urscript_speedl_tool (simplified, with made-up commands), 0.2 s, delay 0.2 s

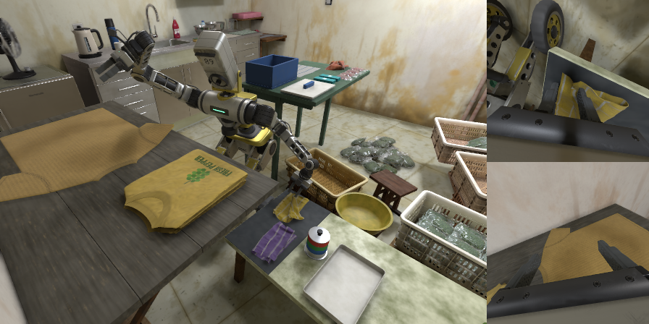R -544 253 978, -75 46 -48, -54 -1 84, 110. L 271 972 1103, -40 91 -4, 72 29 -63, 37. Base. Camera 1003, -1 56 83, 100 2 0

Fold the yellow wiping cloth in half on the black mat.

right: speedl(in_tool([0.000, 0.000, 0.000, 0.00, 0.00, 0.00]), a=5)
right: rq_move(0)
left: speedl(in_tool([-0.135, 0.063, -0.080, -0.39, 0.11, -0.67]), a=5)
left: rq_move(149)
set_base([0.000, 0.000, 0.00])
